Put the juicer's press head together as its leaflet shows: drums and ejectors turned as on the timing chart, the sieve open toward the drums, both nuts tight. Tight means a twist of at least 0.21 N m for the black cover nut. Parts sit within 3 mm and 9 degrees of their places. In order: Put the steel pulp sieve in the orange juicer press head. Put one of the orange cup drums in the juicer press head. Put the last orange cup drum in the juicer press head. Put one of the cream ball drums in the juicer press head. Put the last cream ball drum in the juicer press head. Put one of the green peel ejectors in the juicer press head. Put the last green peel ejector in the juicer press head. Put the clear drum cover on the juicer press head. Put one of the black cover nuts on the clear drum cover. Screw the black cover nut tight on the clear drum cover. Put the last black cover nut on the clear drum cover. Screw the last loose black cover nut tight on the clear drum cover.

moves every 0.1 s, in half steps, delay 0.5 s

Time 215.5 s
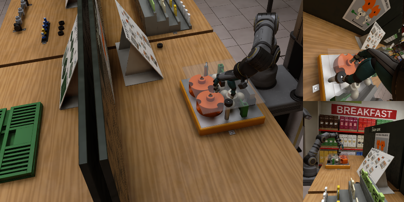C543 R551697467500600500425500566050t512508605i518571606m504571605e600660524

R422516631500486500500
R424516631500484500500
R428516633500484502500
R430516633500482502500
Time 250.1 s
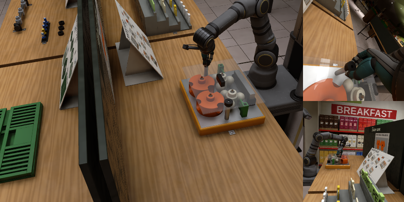C543 R544706528499600500544500590023t513522604i518559606m503557605e596655552

R500498502500396500500t500493500i500505499m501506499
R500500502502376500500m501506500
R500500502502364500500i500502499m501506500
R500498502502358500500i500499500m500501500
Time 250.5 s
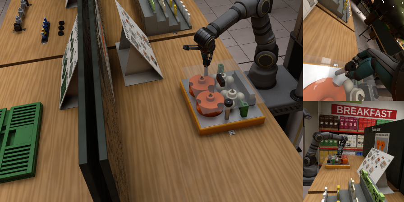C543 R544706528499600500538500592027t513521604i518562606m502560606e597655551

R502496504502356500500m500499500
R502494504500356502500
R500494504500356502500
R500496504500356502500
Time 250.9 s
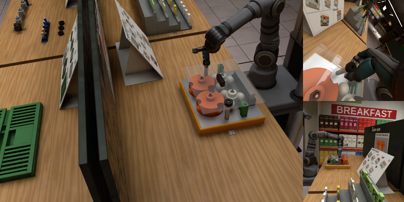C543 R543706528500600499492501600037t513515604i518566605m503565605e613652546

R498498504500354502500
R498500504500354502500
R496500506498356502500
R496500506498356502500
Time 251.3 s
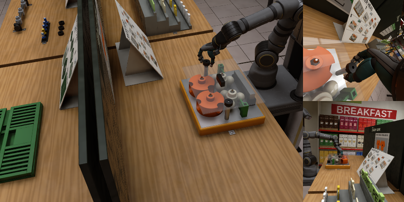C543 R544706528501600500425501566039t513514604i518565605m503566605e637655542

R494500506498356502500
R494502504498356502500
R494502502498354502500
R494502502498354502500
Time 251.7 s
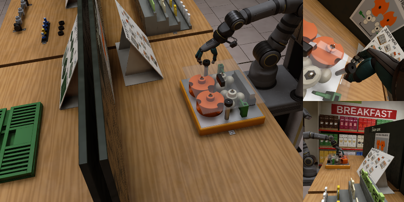C543 R544706528501600500400501495039t513514604i518565605m503565605e644657556

R494500502498354502500
R494498502498356504500
R494498500498356504500
R496496498498358504500e388512328
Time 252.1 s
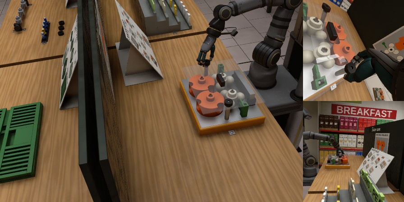C543 R544706529501600500432501427039t513514604i518565605m503565605e634656570

R496496496498372502500
R498500498498394498500
R498502500498428496500
hold
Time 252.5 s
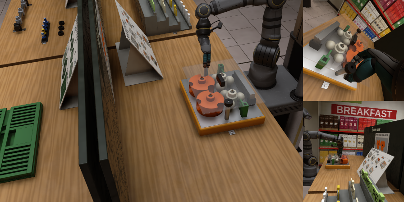C543 R544706529501600501503500400039t513514604i518565605m503565605e616653563

hold
hold
hold
hold
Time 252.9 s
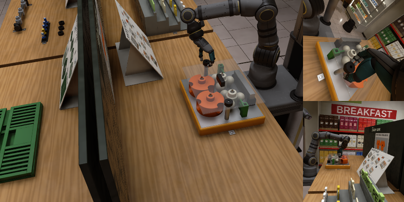C543 R543705528499600500567501426039t513514604i518565605m503565605e601655541

R498500502502504500500t500503500i500497500m500497500
R498500502500508500500t500505500i500495500m500495500
R500500502500518500500i500495500m500495500
R500500502500532500500t500504500i500495500m500495500
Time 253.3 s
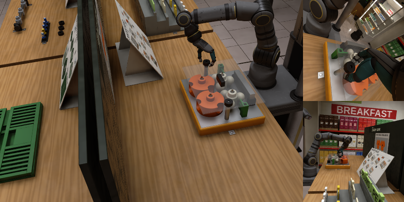C543 R543706528500600499579500438039t513514604i518565605m503565605e598656537

R500500502500556500500t500504500i500500499m500495500
R500500502500580500500t500504500i500501500m500495500
R500500504500610500500t500504500i500501500m500495500
R502500504500632500500t500502500m500500499
R502500502498648500500t501504499i500497499m500499499
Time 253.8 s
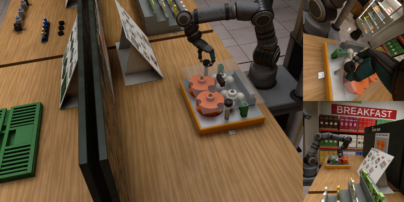C543 R543706528500600500577500436032t513517604i518562606m503561605e598656538

R502498500498654500500t502509498i500493499m500497499
R500494498498658502500t502513496i500491498m500494498
R500494498498658504500t502512497m500493498
R500494498498660506500t502513496
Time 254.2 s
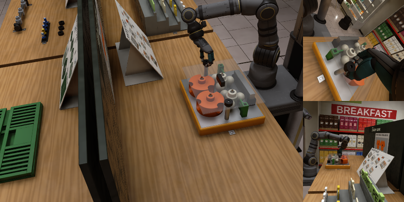C543 R543706529499600501548501412026t512521605i518562605m503557606e606653546

R500494496500658506500t502513497
R500494496500658504500
R498494496500658504500t503513497
R498496496500660504500
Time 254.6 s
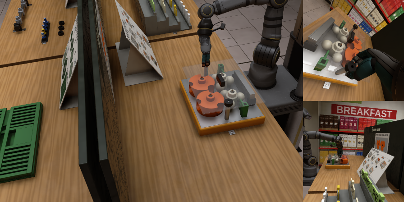C543 R544707529502600501471502404024t512522604i518560605m503557605e624654570

R496496496502660504500
R496496496502660502500
R494496496502660502500
R494496496502660502500
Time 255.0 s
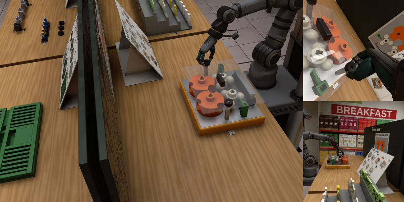C543 R544706529502600500409502459024t511522604i518559605m503557605e641657564

R494496496502660502500
R494494496502658502500t505513497i499493499m501493498
R494494498502656502500
R494492500502640502500
